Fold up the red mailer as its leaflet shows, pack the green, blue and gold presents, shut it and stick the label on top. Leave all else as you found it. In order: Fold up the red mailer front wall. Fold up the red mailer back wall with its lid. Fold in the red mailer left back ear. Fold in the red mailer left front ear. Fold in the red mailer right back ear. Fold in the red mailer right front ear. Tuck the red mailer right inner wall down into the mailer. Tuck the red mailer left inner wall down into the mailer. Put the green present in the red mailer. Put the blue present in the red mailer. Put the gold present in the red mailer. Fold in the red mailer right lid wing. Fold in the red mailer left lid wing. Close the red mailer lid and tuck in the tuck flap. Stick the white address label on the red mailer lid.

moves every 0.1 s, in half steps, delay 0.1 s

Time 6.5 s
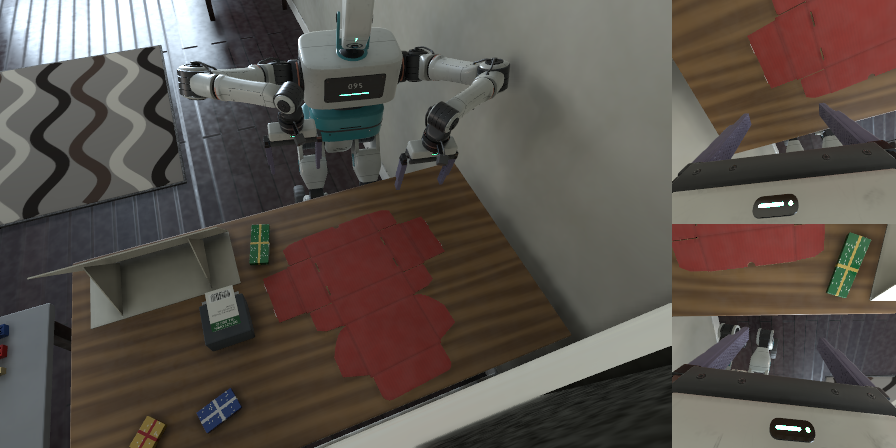C559 R474723435500600500402500481128e406668464 L571725425500600500402500481128e619669481

hold
R500496500 L500496500
R500488500e500488500 L500488500e500488500
R500476500e500474500 L500474500e500474500
R500464500e500464500 L500464500e500464500
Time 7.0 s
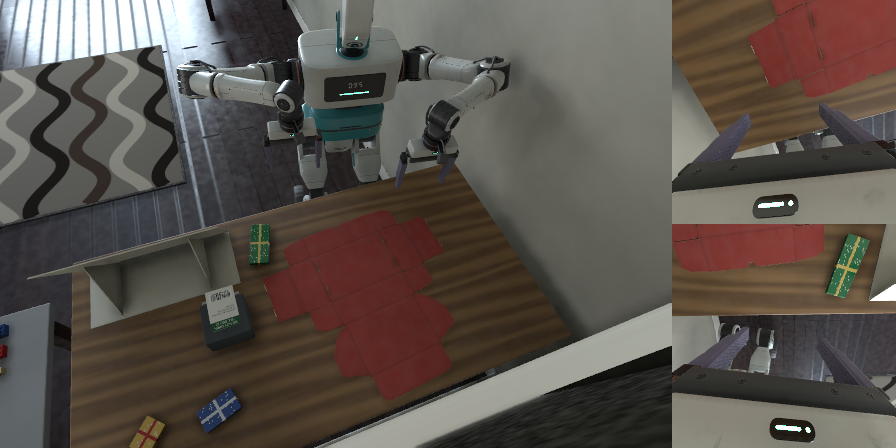C559 R474721435500600500402500481128e406667464 L571723425500600500402500481128e618668481

R500454500e500458500 L500454500e500458500
R500448500e502454501 L500448500e499454502
R500454500e500458500 L500454500e499456502
R500460500e500460500 L500462500e500460500
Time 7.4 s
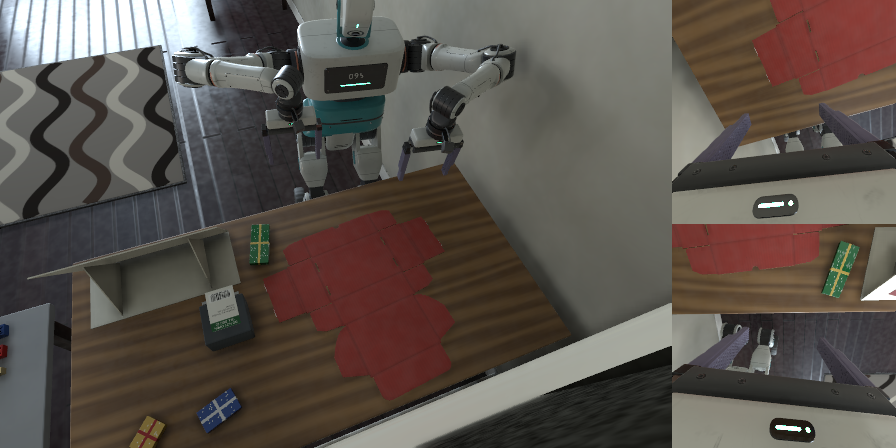C559 R474711435500600500402500481128e406658464 L571713425500600500402500481128e618659482

R500462500e500460500 L500462500e500462500
R500464500e500462500 L500462500e500462500
R500462500e500462500 L500462500e500462500
R500462500e500462500 L500464500e500462500
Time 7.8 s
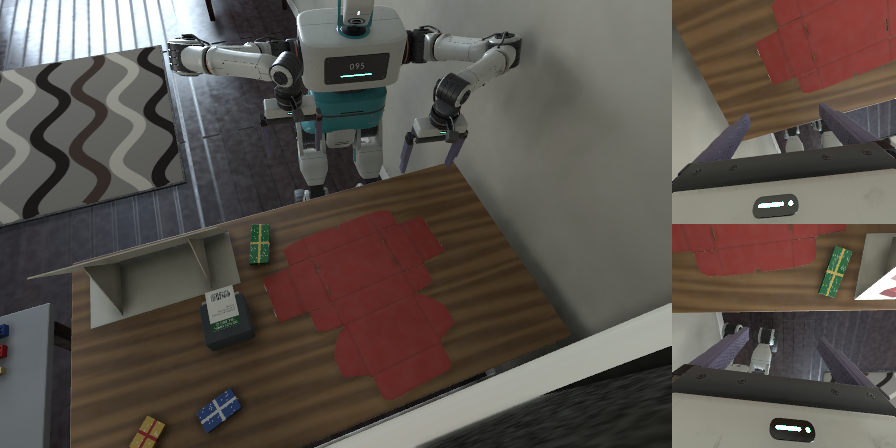C559 R474702435500600500402500481128e406650464 L571704425500600500402500481128e618650482

R500462500e500462500 L500462500e500462500
R500462500e500462500 L500460500e500462500
R500462500e500462500 L500462500e500462500
R500464500e500462500 L500464500e500464500
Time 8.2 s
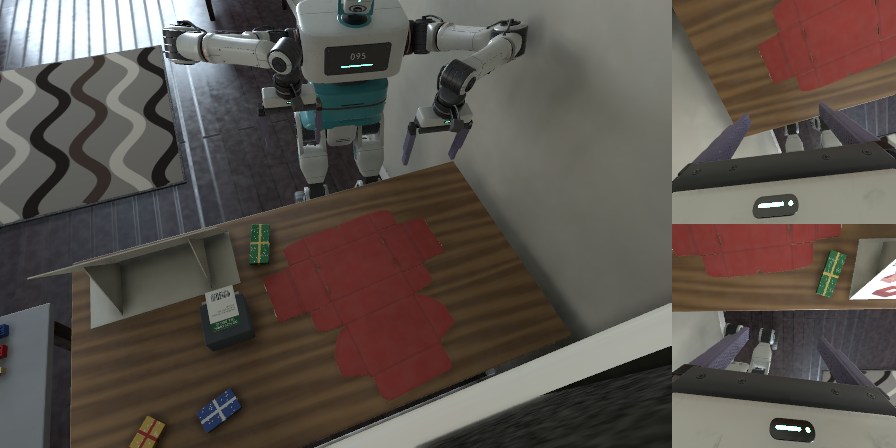C559 R474694435500600500402500481128e406641464 L571696425500600500402500481128e618641482

R500464500e500464500 L500464500e500464500
R500466500e498464499 L500466500e500464500
R500464500e498462499 L500464500e501462498
R500468500e498462499 L500468500e503462500
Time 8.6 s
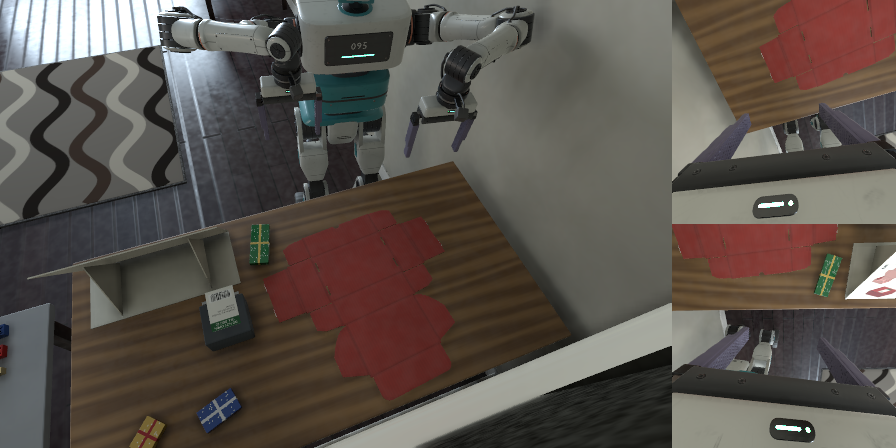C559 R474686435500600500402500481128e406633464 L571688425500600500402500481128e618633482

R500478500e497470500 L500478500e503470500
hold
R500498500
hold
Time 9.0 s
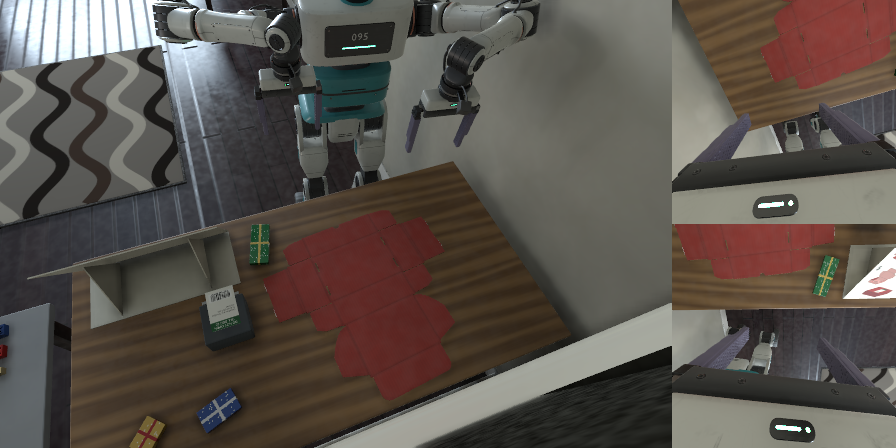C559 R474682435500600500402500481128e406627464 L571684425500600500402500481128e619627481

hold
hold
hold
R502500501
R506502505503500497500
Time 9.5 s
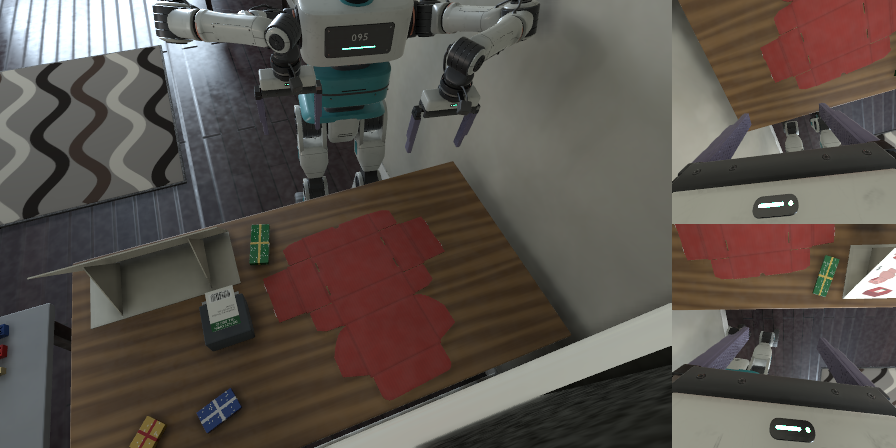C559 R474682435500600500402500481128e406627464 L571684425500600500402500481128e619627481

R514502511505502494500
R520504516510504490500
R528506523513504487500e501500498
R536504529517504485500e500498500
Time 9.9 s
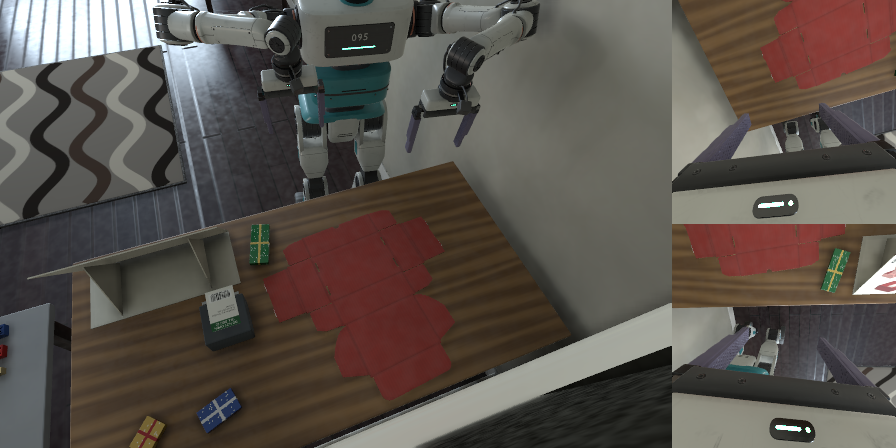C559 R478683438505600506402506483128e406628464 L571684425500600500402500481128e619627481

R545502536521506481500e501500498
R553500540523510478500e500506497
R557494544527512476500e500506497
R563486546531514474500e500504497
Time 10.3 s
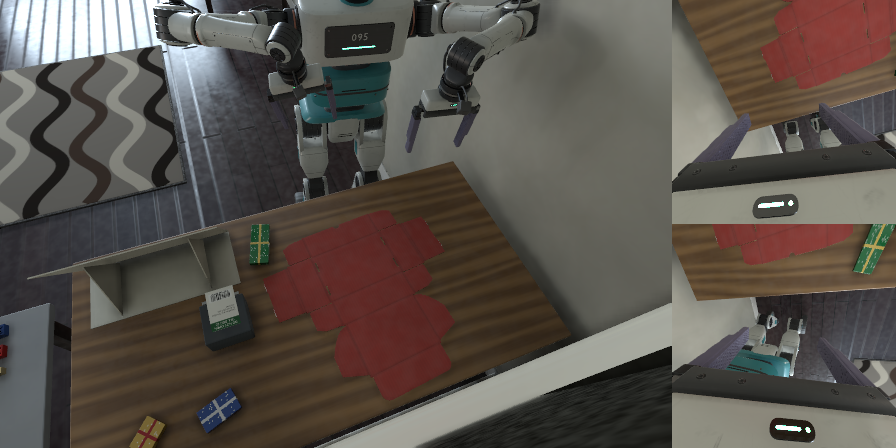C559 R488683447520596521403523491128e406628463 L571684425500600500402500481128e619627481

R570478547534518471500e500504497
R574468545538522469500e498506499
R577458539542524467500e500508497
R579446530546528468500e498510496
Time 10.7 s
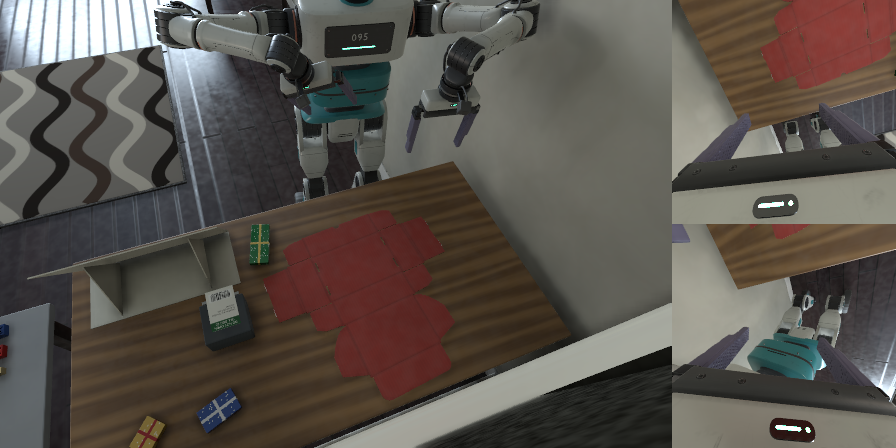C559 R503677457544580541410542514128e407629463 L571684425500600500402500481128e619627481

R580436519551534469500e498510496
R577428503554538469500e501508496
R574422485557540471500e498510496
R569418463561544472500e498510496
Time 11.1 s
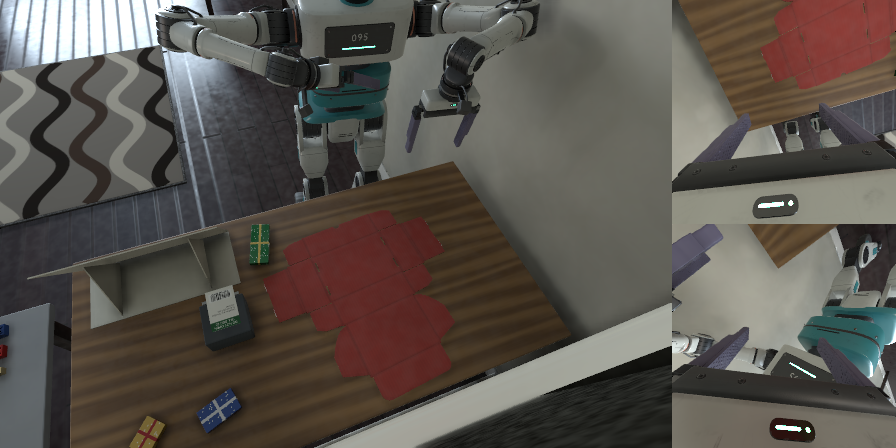C559 R520663460571548551430546554128e407630462 L571684425500600500402500481128e619627481

R562420439564548475500e498510496
R553428419567550477500e498512496
R541440399570552480500e498512496
R528456379573556482500e497510497
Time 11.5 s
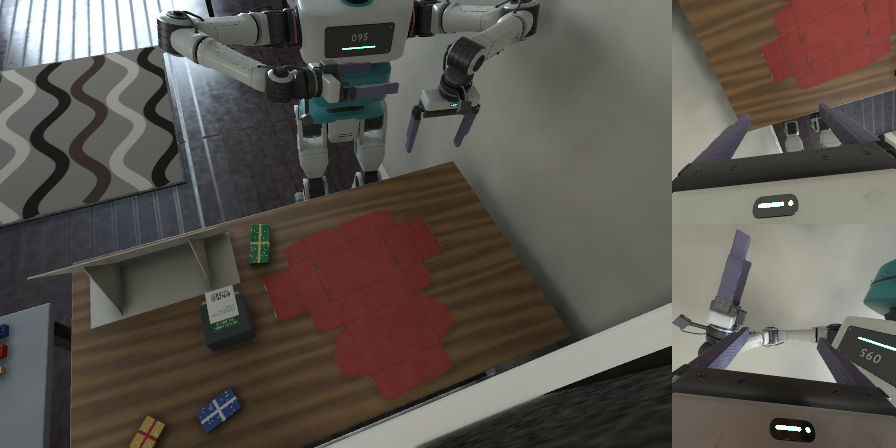C559 R534646445593512535463517591128e407632460 L571684425500600500402500481128e619627481

R517476365577558488500e497508497
R505502357582558491500e500508497
R494526358583560495500e503504497
R486548371584560501500e503496500
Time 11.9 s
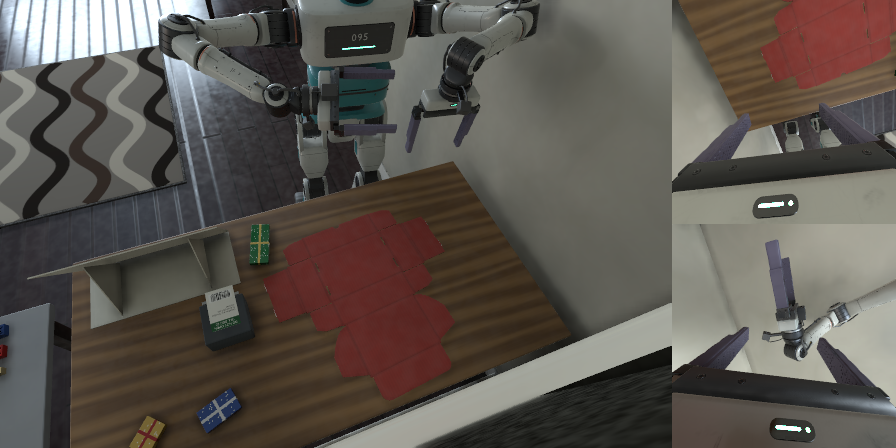C559 R537644415600497494504461592128e407633459 L571684425500600500402500481128e619627481

R481562400581556509500
R480570432574548514500
R479568462564544516500
R477566487556542520500e509482502
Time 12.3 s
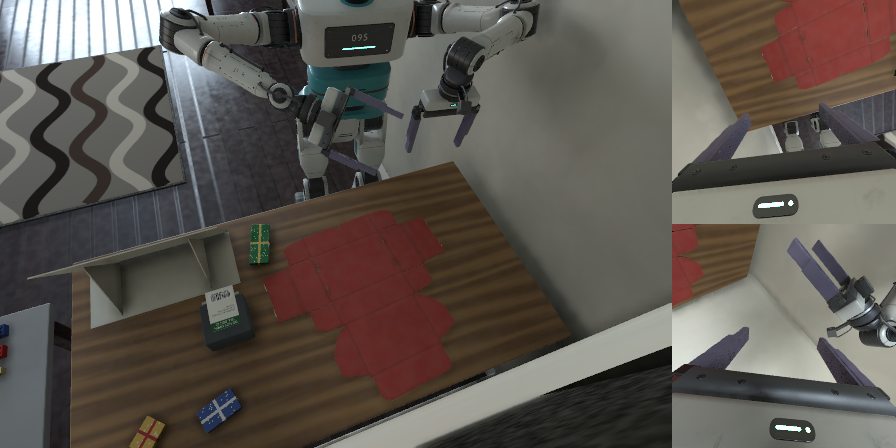C559 R534657396589520459538420546128e409630460 L571684425500600500402500481128e619627481

R469562506552540522500e510478503
R462558515549538522500e511472506
R457554522546540522500e515472504
R450550527545542521500e516476503
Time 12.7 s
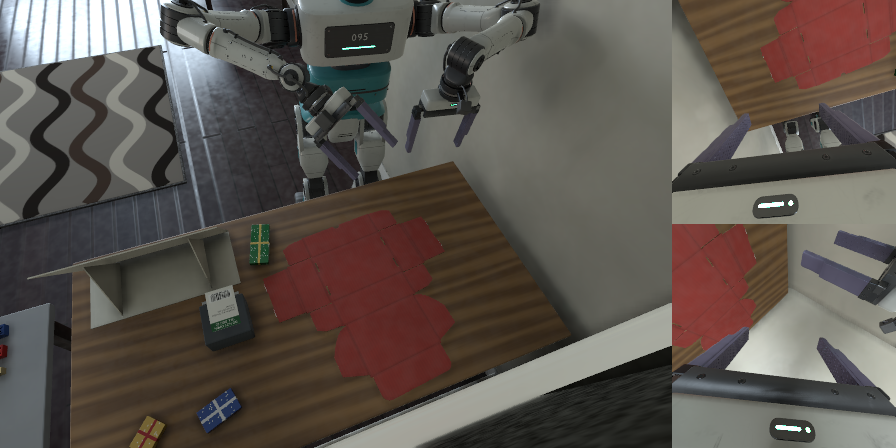C559 R527671397569551449559419499128e411625460 L570684425500600500402500481128e619627481

R445546527545544518500e514480501
R440538529544546515500e516482500
R441532532544548512500e515486497
R444524534541550510500e515492494
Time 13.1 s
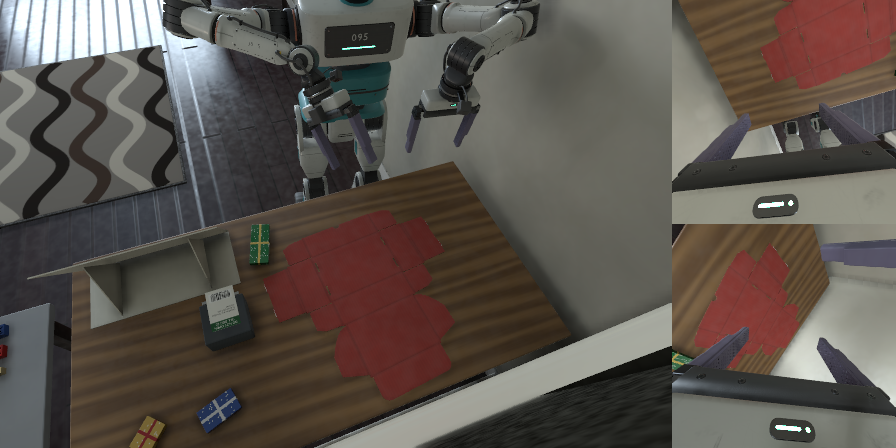C559 R514680403543576452560435453128e414621461 L571684425500600500402500481128e619627481

R447520537539550509500e515498491
R451514538538550507500e515498491
R457508540535548508500e516498490
R463504539532544508500e514502489
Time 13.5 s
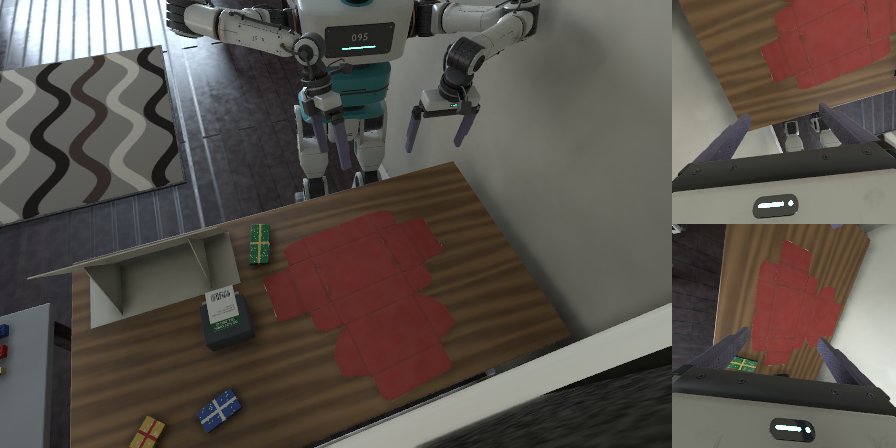C559 R503684411522591464538458417128e417620460 L571684425500600500402500481128e619627481

R467502538531542507500e512504489
R473498537526538506500e510504490
R477494535523532506500e509502492
R480494531521528506500e506504492
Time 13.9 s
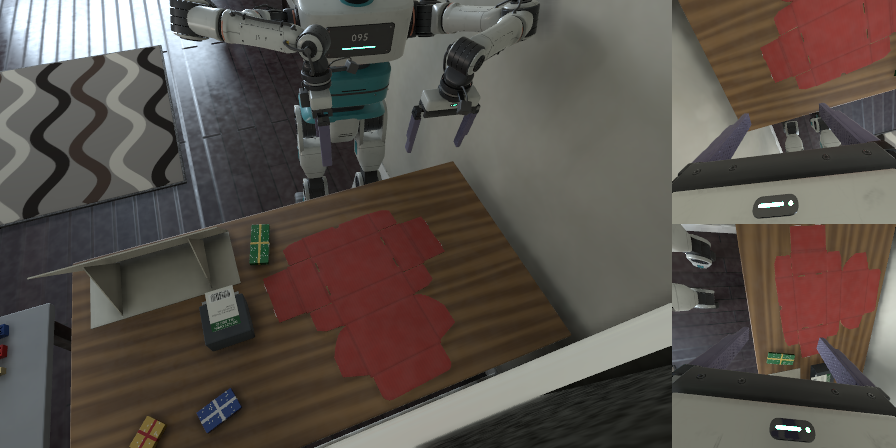C559 R496684420508598480512479403128e419620458 L571684425500600500402500481128e619627481

R484494526516524505500e506504492
R488494521512518504500e504504495
R492496517510512503500e504502495
R494498511507508503500e503502497
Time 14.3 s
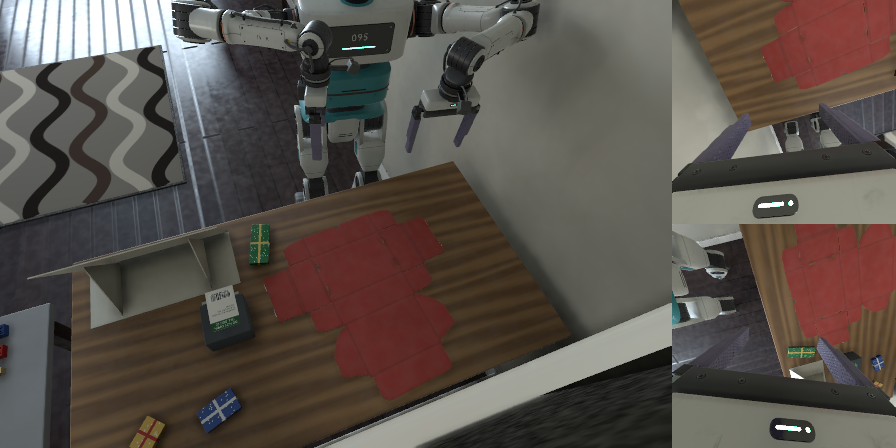C559 R492682425502600490496491401128e420621456 L571684425500600500402500481128e619627481

R496498505
R499498502500502500500
hold
R500500500
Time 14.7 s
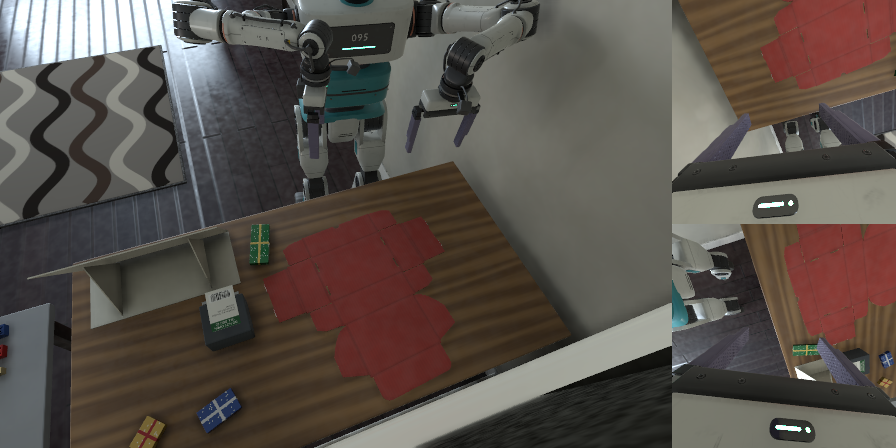C559 R492682426501600493493493401128e421621456 L571684425500600500402500481128e619627481

hold
B500500498
B499500492
B499500481
B498500469
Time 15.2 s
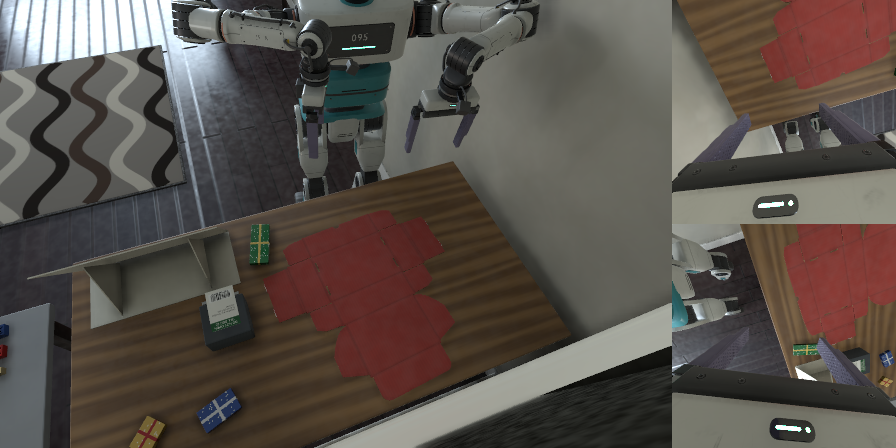C559 R491682427501600493492493401128e420621457 L570684424500600500402500482128e618627481

L497500500 B497500458
R497500500 L497500500 B496500449
B496500440
L498500499 B496500433
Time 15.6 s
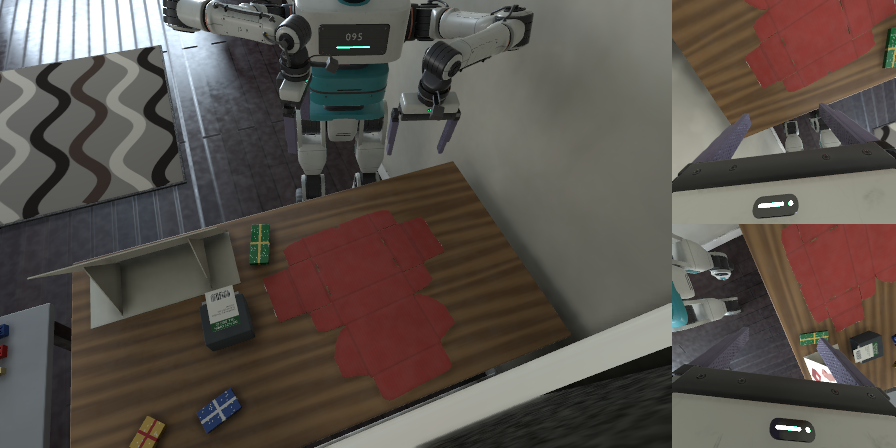C559 R477682431500600493480493402128e410621470 L555684419500600500400500494128e610627469

L498500499 B496501429
R499500502 B495501426
B495500423
B495500423
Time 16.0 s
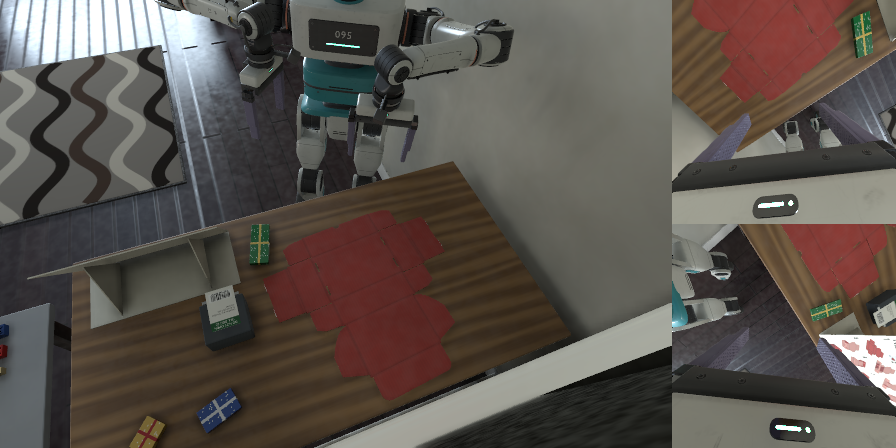C559 R455682444498600493459493409128e398622496 L528684415500600500401500515128e592627452

B495500425
L500500500 B495500428
B495501433
B496501440
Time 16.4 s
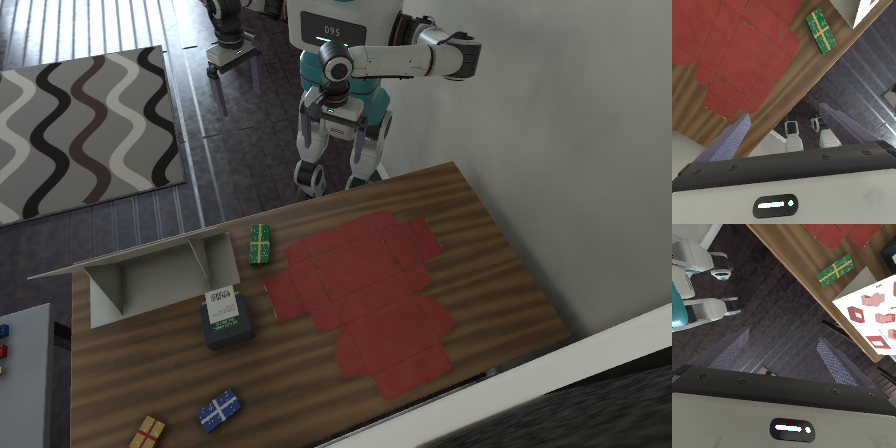C559 R434682462497600493439493421128e391622526 L499684417500600500407500538128e570627438

R501500498 B497500449
L501500498 B497500458
L501500498 B498500468
B499500479
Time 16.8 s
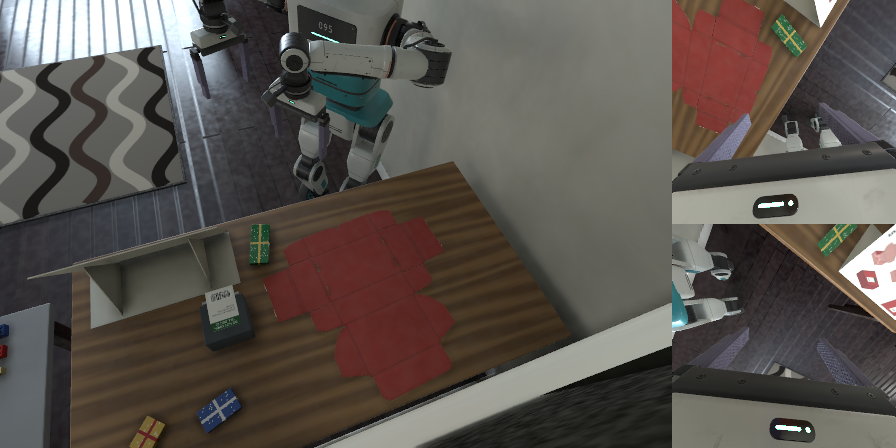C559 R423682477496600494427493432128e391622547 L479684423500600500415500552128e553627432

R501500498 B500500491
R501500496 L503500497 B504500493
L503500500 B514500484
R498502499 B526499469
